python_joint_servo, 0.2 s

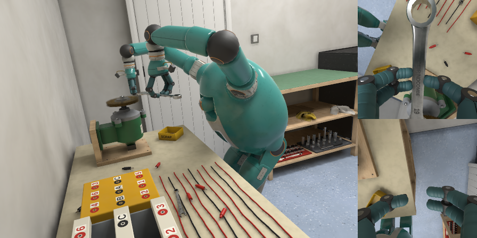R joints 151 85 -108 107 117 -90 142, 469 -270 1016, 0 -1 -100, -9 -100 1, 27, tips 0 -23 130, 12 22 131, -12 22 131. L joints 146 81 -85 114 -55 94 96, 412 177 1072, 2 -8 -100, 87 50 -3, 14, tips 0 17 129, 12 -14 131, -12 -14 131. Torso joints 379. Base. Camera 614 1166 1282, -25 -92 -29, -95 29 -12
right.servo_j([2.635, 1.481, -1.877, 1.862, 2.048, -1.568, 2.485])
right.gripper.move(0.027)
right.move_thumb(0.000, -0.023, 0.130)
right.move_index(0.012, 0.022, 0.131)
right.move_middle(-0.012, 0.022, 0.131)
left.servo_j([2.545, 1.408, -1.481, 1.985, -0.965, 1.644, 1.678])
left.gripper.move(0.014)
left.move_thumb(0.000, 0.017, 0.129)
left.move_index(0.012, -0.014, 0.131)
left.move_middle(-0.012, -0.014, 0.131)
torso.move(0.379)
base.move(0.000, 0.000, 0.000)

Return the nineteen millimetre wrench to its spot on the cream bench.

right.gripper.move(0.028)
left.servo_j([2.537, 1.521, -1.480, 2.014, -0.970, 1.686, 1.704])
left.gripper.move(0.001)
left.move_thumb(0.000, 0.007, 0.124)
left.move_index(0.012, -0.005, 0.127)
left.move_middle(-0.012, -0.004, 0.126)
